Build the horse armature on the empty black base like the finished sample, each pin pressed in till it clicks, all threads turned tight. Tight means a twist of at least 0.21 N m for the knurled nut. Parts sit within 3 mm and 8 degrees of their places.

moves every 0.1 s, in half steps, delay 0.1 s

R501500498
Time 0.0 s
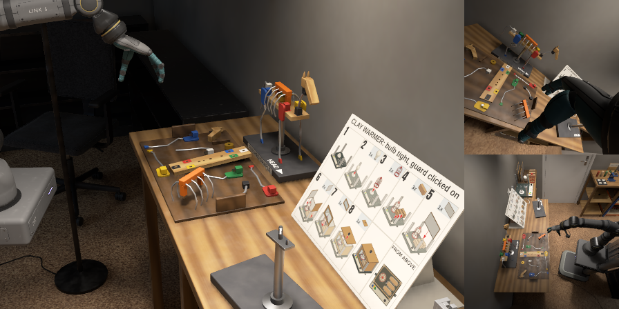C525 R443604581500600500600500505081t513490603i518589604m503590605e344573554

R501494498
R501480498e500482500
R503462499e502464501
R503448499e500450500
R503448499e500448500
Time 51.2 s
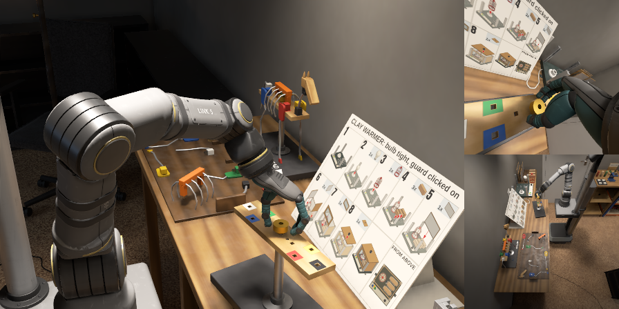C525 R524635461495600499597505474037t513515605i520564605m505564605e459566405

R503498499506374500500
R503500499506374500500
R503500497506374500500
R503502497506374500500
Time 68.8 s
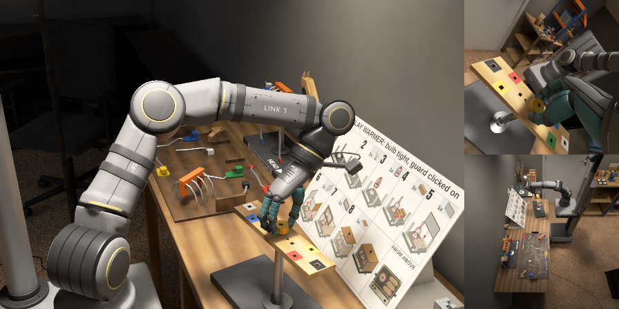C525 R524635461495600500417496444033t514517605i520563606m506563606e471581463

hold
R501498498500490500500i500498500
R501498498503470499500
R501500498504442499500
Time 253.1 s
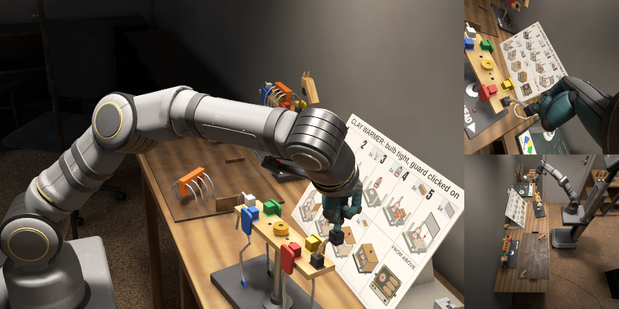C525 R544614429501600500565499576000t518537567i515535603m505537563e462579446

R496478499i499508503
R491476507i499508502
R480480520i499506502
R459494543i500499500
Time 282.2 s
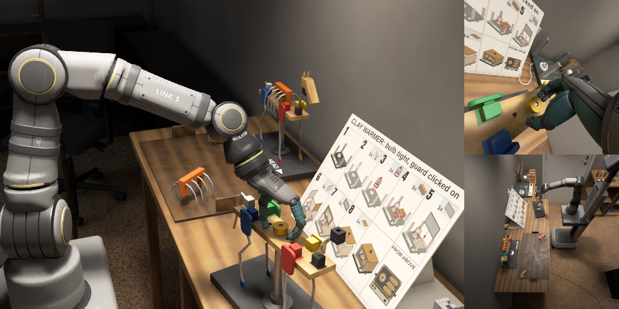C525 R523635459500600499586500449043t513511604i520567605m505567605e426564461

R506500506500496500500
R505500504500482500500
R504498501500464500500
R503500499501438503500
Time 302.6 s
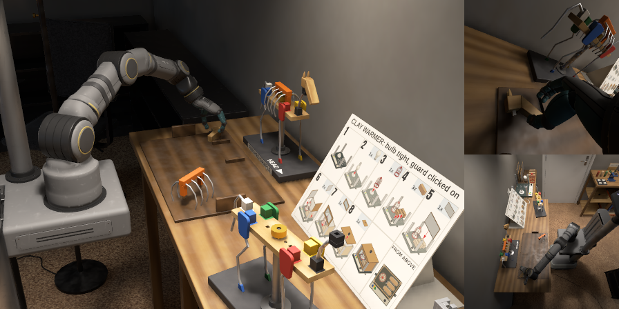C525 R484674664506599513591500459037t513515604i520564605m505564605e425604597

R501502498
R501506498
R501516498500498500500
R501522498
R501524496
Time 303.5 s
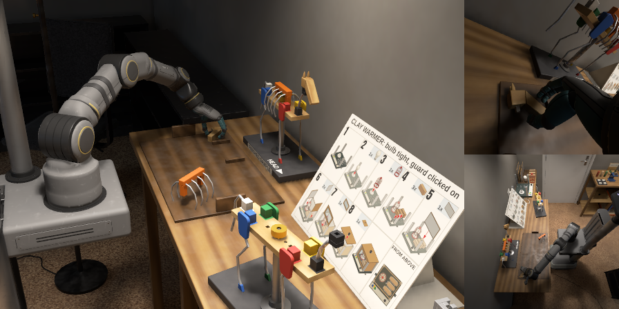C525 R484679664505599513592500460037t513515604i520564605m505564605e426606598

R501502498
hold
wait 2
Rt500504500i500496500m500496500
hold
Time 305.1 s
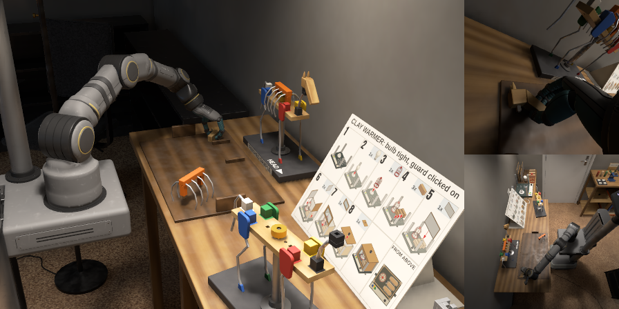C525 R484680664506599513592500460017t513523604i520552605m505552605e426606598

Rt500508498i499498499m500498498
Rt501515496i499494498m500495497
Rt502519494i499491497m499492496
Rt502517495
Ri499491497m499491497
Ri498491497
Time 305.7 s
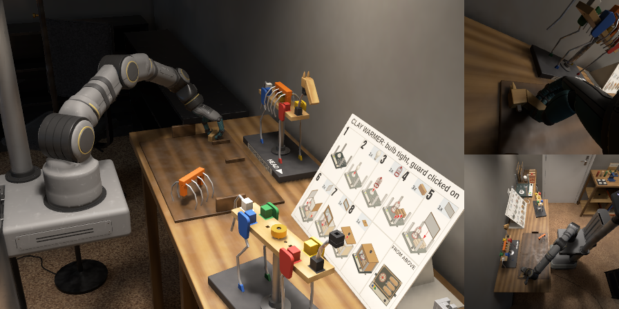C525 R484680664505599513592500460014t513525604i520552605m505552605e426606598

Rt502517494
hold
hold
R501496498
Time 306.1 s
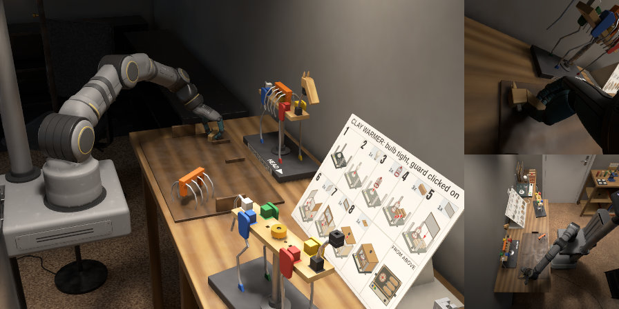C525 R484680664505599513592500460014t513525604i519552605m505551605e426606598

R501490498
R501478498
R501466496
R506450489501500498500
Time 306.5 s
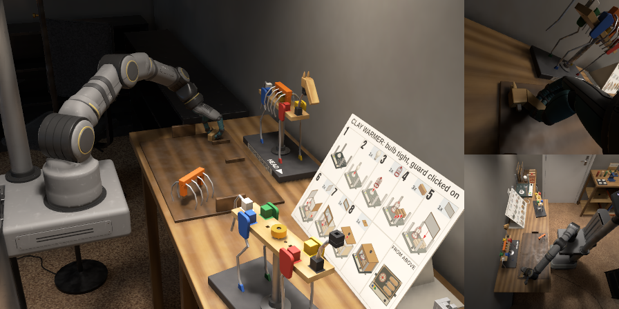C525 R484679663506599513592500460014t513525604i519552605m505551605e426606598

R509438480503500499500
R515430469505500498500
R519428460509502499500
R521436452509502499500
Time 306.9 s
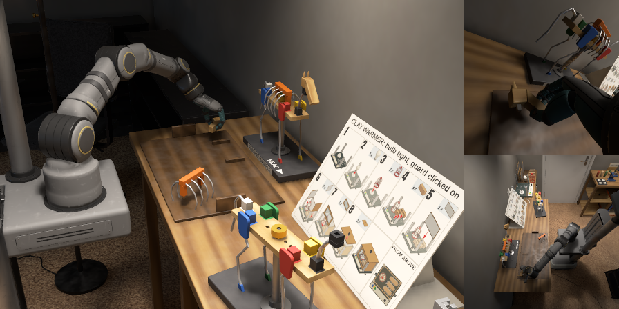C525 R485669661506599515592500460014t513525604i519552605m505551605e425598595

R521448452509502499500
R518464462
R514478473504500499500
R507488486t500517494
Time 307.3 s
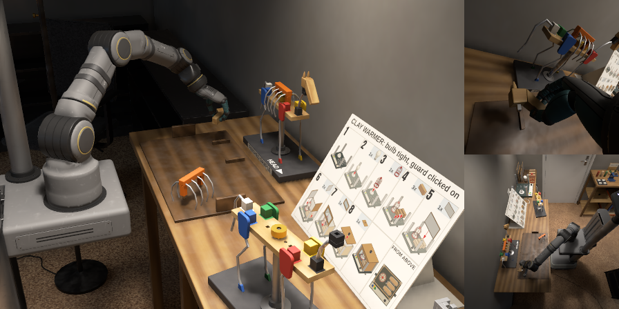C525 R489660654507598520591501459014t513525604i519552605m505551605e424587588

hold
hold
hold
B500499500
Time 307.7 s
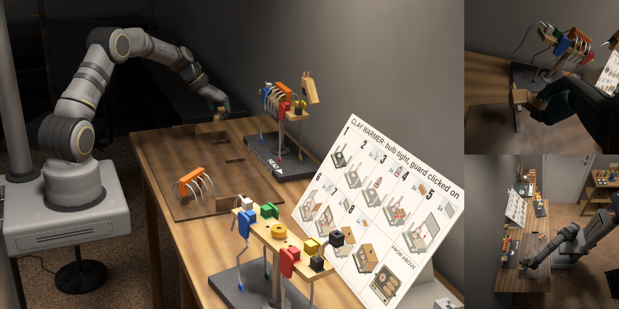C525 R490658652507598521591502460014t512526604i519552605m505551605e424586587

B500492500
B501478500
B501462499
B501449499
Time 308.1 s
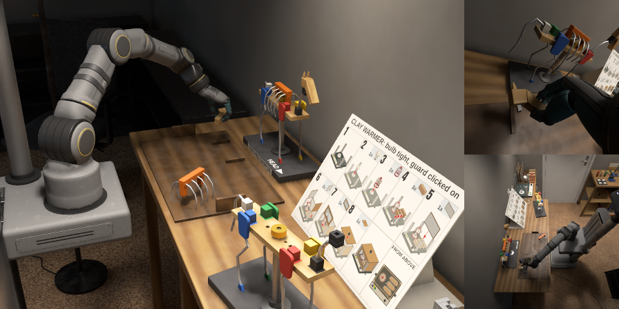C525 R491658648507598520591501460014t512526604i519552605m505551605e425586583

B501442499
B502440500
B502445500
B501454500
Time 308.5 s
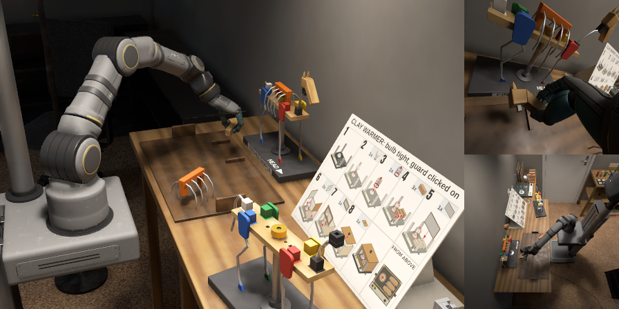C525 R501658625507598521591502459014t512526604i519552605m505551605e433585562

B500468499
B500484499
hold
hold
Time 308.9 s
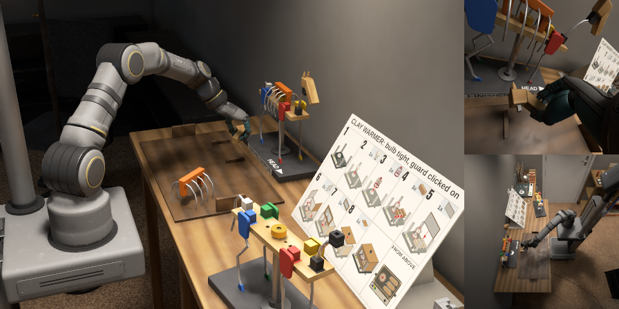C525 R505658613507597521591502459014t512526604i519552605m505551605e438586549

hold
hold
hold
hold
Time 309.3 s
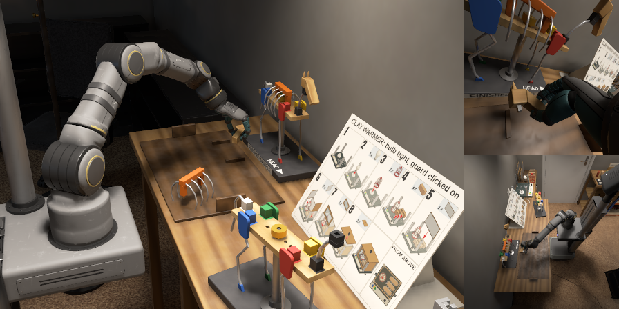C525 R504658614507598521591502459014t512526604i519552605m505551605e438586549

R506496489503500499500
R512490479
R522482461508500496500
R533474444510502495500
R544464425515502493500
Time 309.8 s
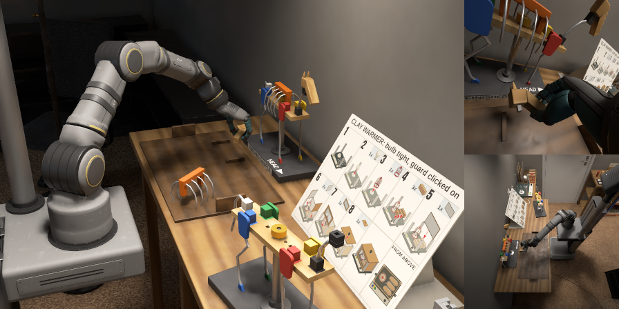C525 R506657612508597522591502459014t512526604i519552605m505551605e438583547

R554456409518502492500
R561452396520502492500
R562450393522502491500
R563452391522502491500
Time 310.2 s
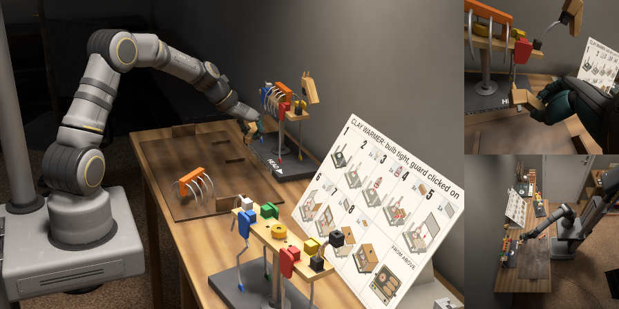C525 R515650598513594532591501459014t512526604i519552605m505551605e437574537

R563452391520502490500
R562452388520502490500
R560452388519502488500
R556454386518502485500
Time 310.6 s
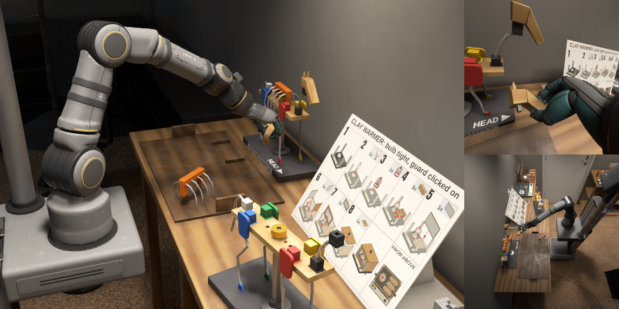C525 R526642579519588544591502458014t512526604i519552605m505551605e436568525

R552456385517502483500t502516494
R549458382517502483500
R546460385517504483500
R539466399514504484500
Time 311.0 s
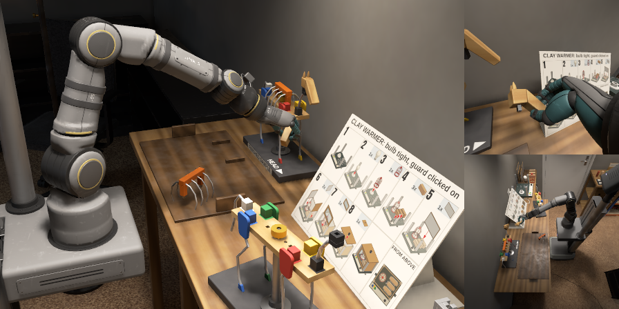C525 R536634560527580553590498457014t513525604i519552605m505551605e434565515

R532474418511502487500
R527478431509502488500e504498465
R529476432509502488500e508498460
R533472420511502487500e508498460
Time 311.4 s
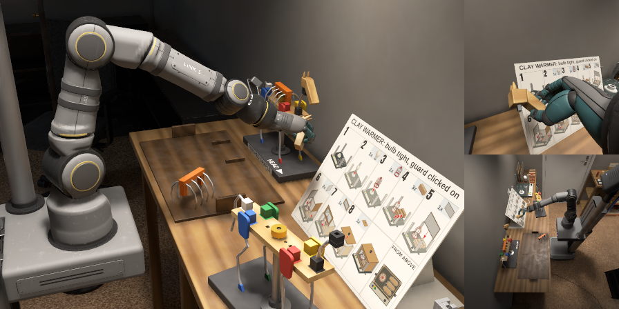C525 R542628544535573559589493455014t513525604i519552605m505551605e433564509

R536468407514502486500e510500467
R538466395514502484500
R539466386515502482500
R535464379514502479500
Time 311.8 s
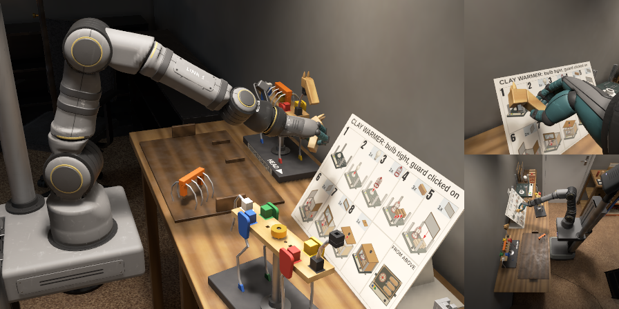C525 R548623530542565563588489454014t513525604i519552605m505551605e435563503

R530464375513502477500
R523464372511504474500
R517468370510504472500
R513468371508504471500
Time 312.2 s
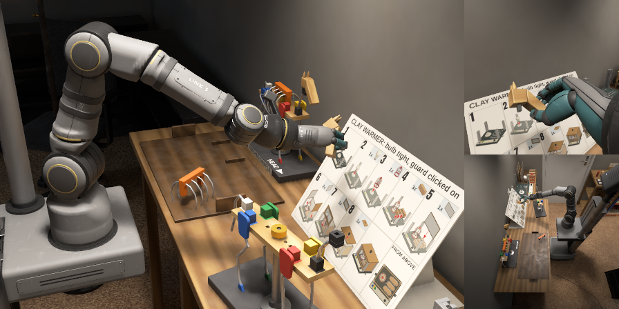C525 R554616509550554567585481451014t513525604i519552605m505551605e438564499

R511470370506504470500
R508468371506506470500
R508470371506506470500
R506470370506504470500
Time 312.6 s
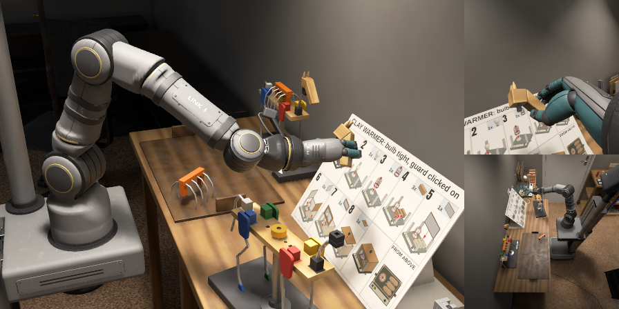C525 R556610486560541568580469448014t513525604i519552605m505551605e443567493

R504474372505504468500
R498480372503504467500
R490484375502506465500m500491495
R479492375499506461500
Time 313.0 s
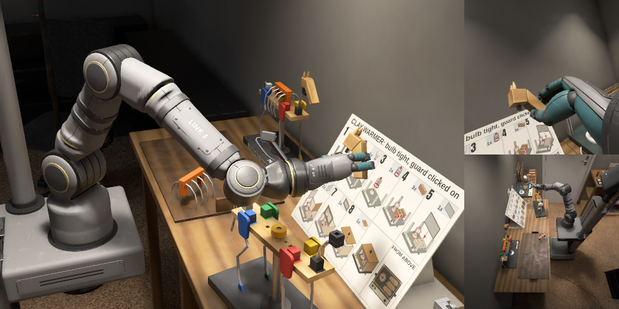C525 R557605463569527568571456445014t513525604i519552605m505551605e450572485

R472498377496508458500
R465504379494508457500
R463506380492508457500
R464510389493508459500
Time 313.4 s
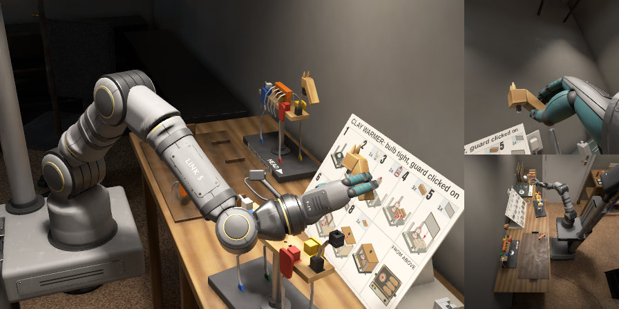C525 R553603441576511564557440443014t513525604i519552605m505551604e456580474

R468516401494506464500
R475522423496504471500
R481526442496504477500
R489526466
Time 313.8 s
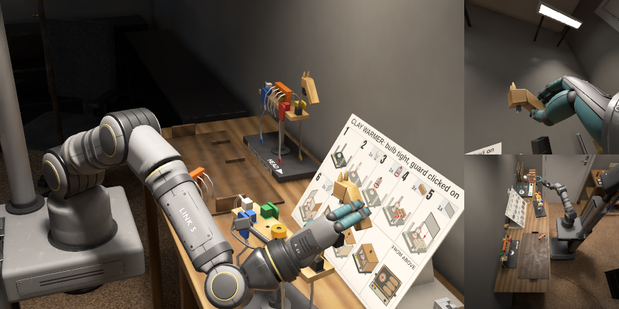C525 R547605423579496562540427445014t513525604i519552605m505551604e459593462

R495524483
R499518496501500498500
R500512500
R501506503
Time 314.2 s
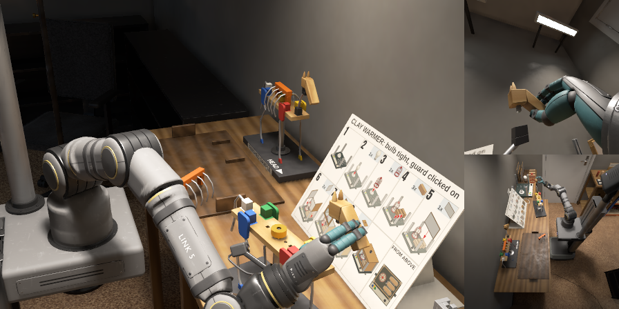C525 R546610418579492561535424445014t513525604i519551605m505551604e460600458

R501502503
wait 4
R501498503
R501498504
hold
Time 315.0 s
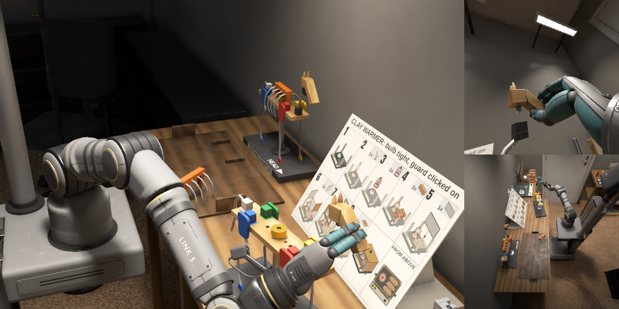C525 R546611418579492561534424445014t513525604i519551605m505551604e460600458

hold
hold
R500502500
R500504500501500498500
R503508499501498496500
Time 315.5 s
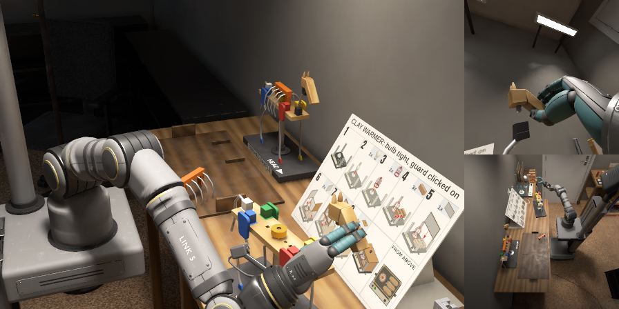C525 R546610419579492561534424445014t513525604i519551605m505551604e460600458

R503510499504498495500
R503512499504498495500
R502512501
R502514501m499492497
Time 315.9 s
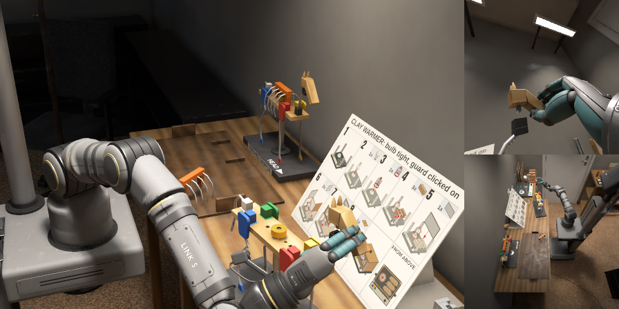C525 R546612418578488561533424444014t513525604i519551605m505551604e461603457

R501512503
R499512502
R499512502
R500512500
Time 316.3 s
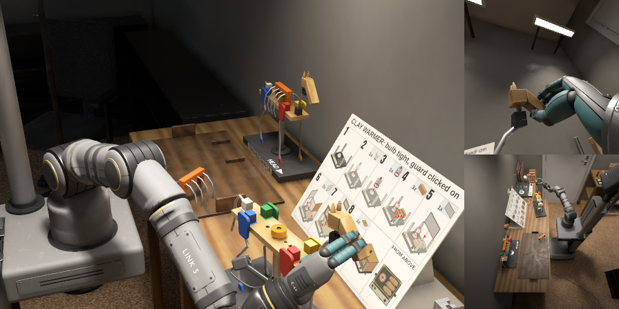C525 R546614418578488561532424443014t513525604i519552605m505551605e461604457

R502510501
hold
hold
Rt499516495i499490497
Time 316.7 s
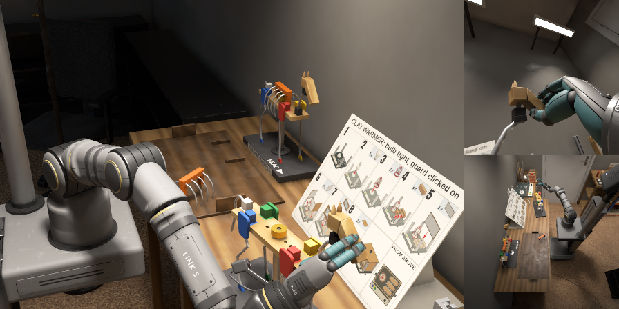C525 R546616418578488561532424443014t514526604i519552605m505551605e461605457

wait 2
R502504501498500499500
R502504501497500497500
R502506501493500495500
R502508501491500495500t498515495
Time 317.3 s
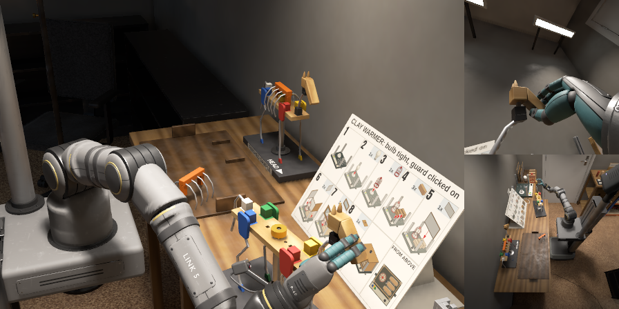C525 R546616418578487561531423444014t515526604i520553605m505551605e461606456

R502510501491500497500
R502508501492500497500
R502506501494500498500
hold
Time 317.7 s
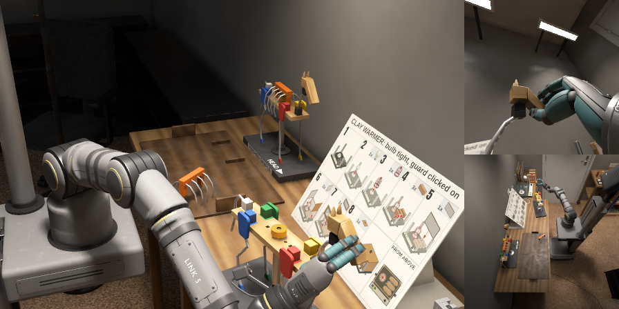C525 R546617418578488562529420448014t515526604i520553606m505551605e462608456

Rt496515495
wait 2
Rt498508498i500494498m500496498
Rt501500500i500499500m500499500
Rt500499500i500501500m500501500
Rt500498500i499501500m500501500
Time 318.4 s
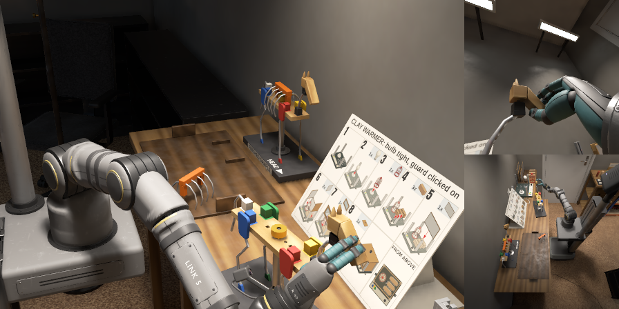C525 R546617418578488562529419448016t515525604i520555606m505552605e462609455

Rt499498500i499502500m500502500
Rt500497500i500502500m500502500
Rt499492500i500508499m500510499
Rt499492500i500508499m500510500
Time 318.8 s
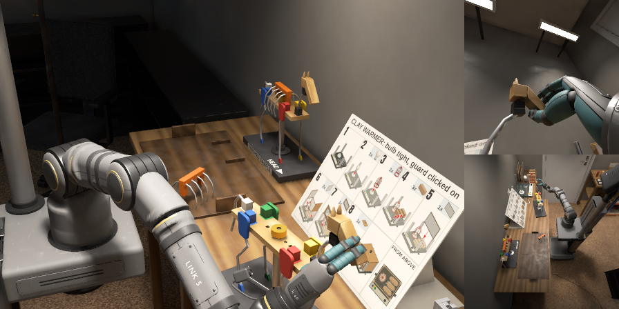C525 R546617418578488562529419449021t515523604i520557606m505555605e462609455

Rt498493500i500506499
Ri500502500m501503500
hold
hold
R498500499
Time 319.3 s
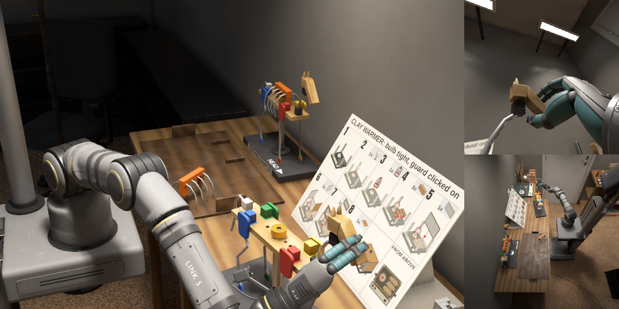C525 R546617418578488562529419449037t513515604i520564605m505564605e462609455

R494498498
R488498491
R478494484
R473490473497502503500
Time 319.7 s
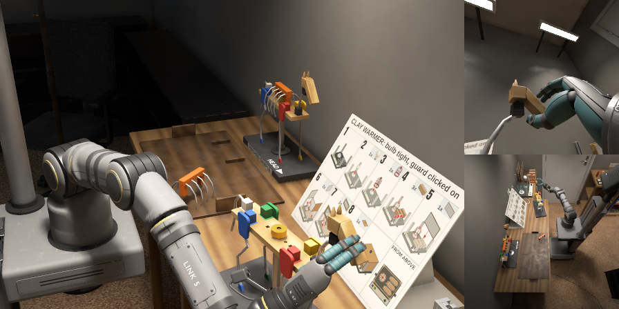C525 R545617417578488562529419449037t513515604i520564605m506564605e461609455

R470480466495506507500
R477468464490512509500
R490458464486518514500
R503446467481522518500
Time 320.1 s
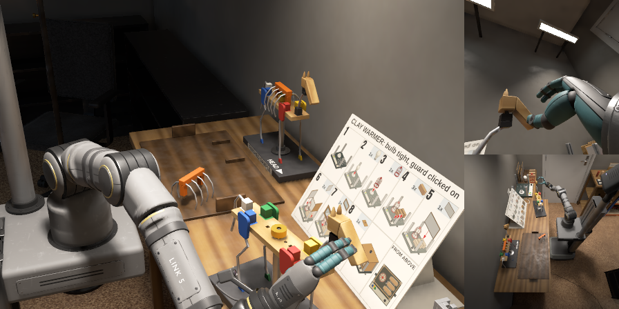C525 R540614411581494559530418450037t513515604i520564605m506564605e459607454

R517440472479526522500
R526434475476528525500
R529434479476530525500
R532432477474530525500
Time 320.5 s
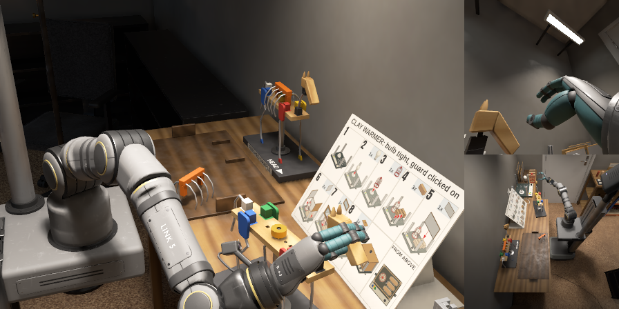C525 R543604406588512546534417456037t513515604i520564605m506564605e457598457

R530432477476532525500
R532432477476532525500
R532434477476532525500
R532434477474530525500
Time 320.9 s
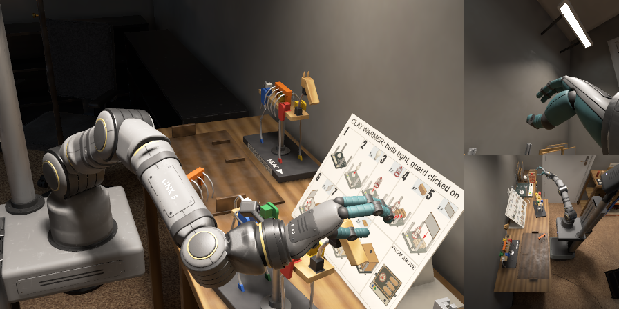C525 R549593401591531526539416462037t513515604i520564605m506564605e456591462

R532434477473530527500
R530436481475530527500
R530442487475528527500
R525452501475522527500
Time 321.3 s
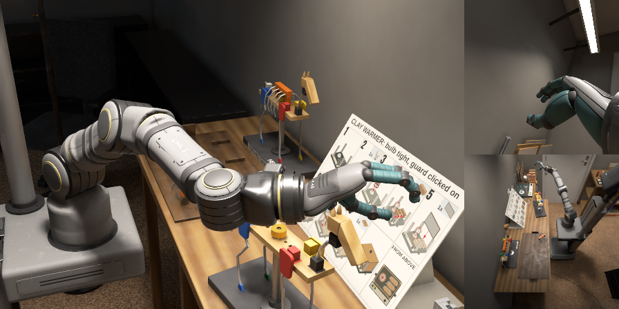C525 R554582396587548504547418467037t513515604i520564605m506564605e458589465

R520466516475514529500
R510484536476504532500
R502500552477496534500
R497510567478490537500
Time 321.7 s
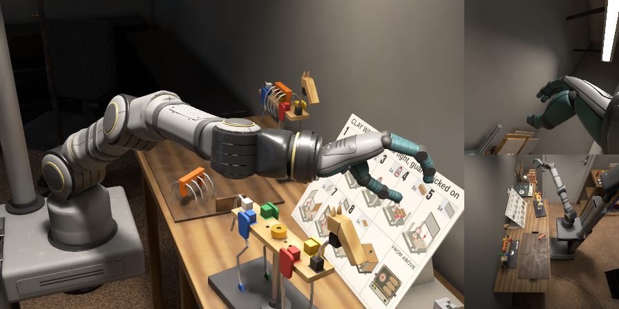C525 R557578399577563489559423475037t513515604i520564605m506564605e459588468

R494518575480486537500
R493522578480484537500
R492524580480482537500
R487524583480480537500
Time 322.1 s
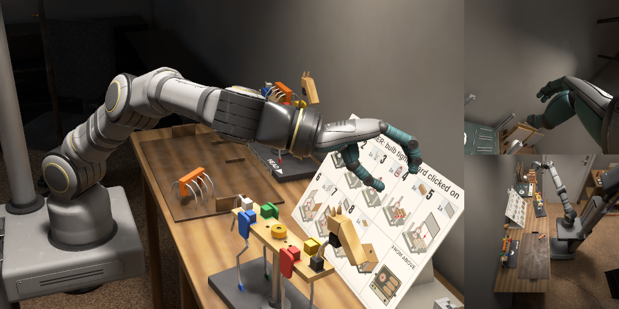C525 R555581411563576486576436490037t513515604i520564605m506564605e459582477

R482524585481478536500
R476526585482472532500
R471526587483468528500
R466528588485464524500
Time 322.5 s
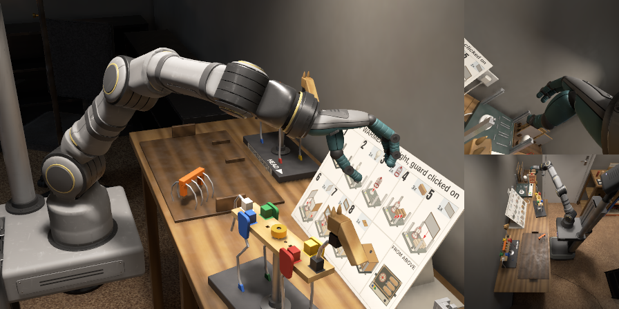C525 R551586426549586484587452509037t513515604i520564605m506564605e457576485

R462528588483464524500
R461528590484462522500
R461528590486462522500
R469522574489468519500
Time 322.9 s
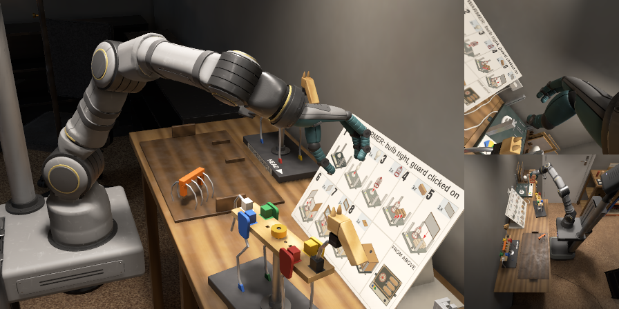C525 R544591441540590484588466533037t513515604i520564605m506564605e451570492

R482514544493480512500
hold
hold
hold
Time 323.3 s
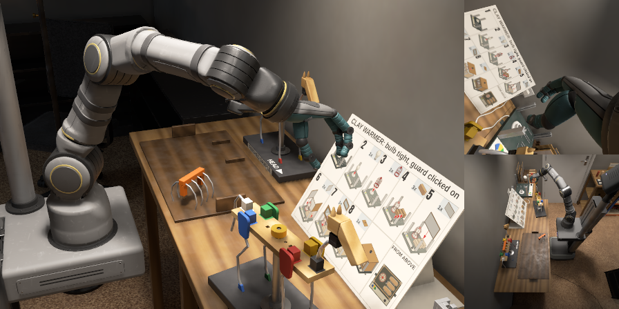C525 R541594449536592485586474544037t513515604i520564605m506564605e447568495

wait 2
R487508529495488509500
R474518561490474516500
R462526586484464520500
R461528590484462522500
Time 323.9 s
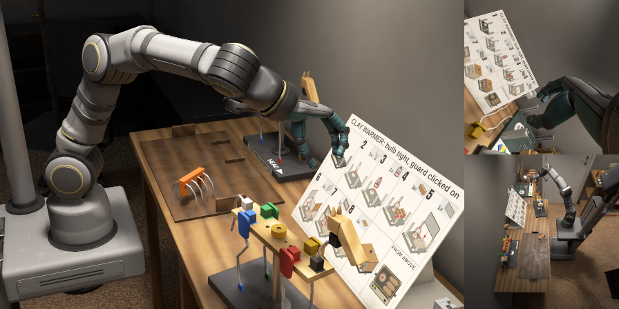C525 R539595453533593485584478550037t513515604i520564605m506564605e445567496

R461528590483462524500
R461528590485462524500
R461528590486462522500
R461528590486462522500
